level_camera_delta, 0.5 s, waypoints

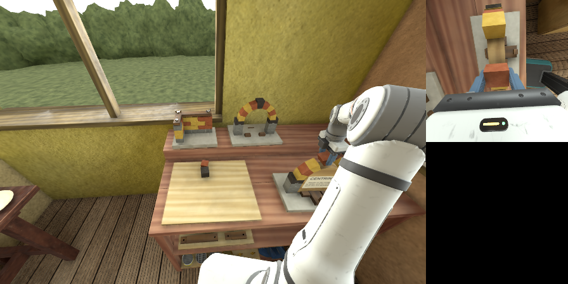R 507 486 477, 17 99 1, 3 0 -100, 48. Base. Head 8 39. Camera 753, 0 63 77, 100 0 0

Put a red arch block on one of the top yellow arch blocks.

R497518498499500500492 B500500500
